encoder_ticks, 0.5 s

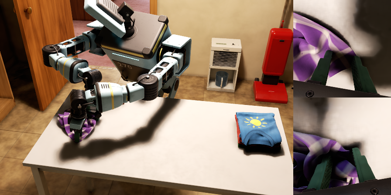R joints 127 14 -93 99 79 -80 68, 517 19 838, 24 9 -97, -32 95 1, 36. L joints 124 8 -89 54 93 -83 -20, 659 44 836, 5 -13 -99, 91 41 -1, 34. Torso joints 303. Base. Camera 1467 884 1813, -71 -42 -56, -50 87 -1
3492,2207,986,3178,2947,1132,2825,36,3457,2144,1033,2667,3106,1098,1820,34,303,0,0,2048

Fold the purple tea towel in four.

3489,2207,982,3175,2942,1135,2824,32,3453,2143,1032,2667,3102,1102,1821,27,303,0,0,2048
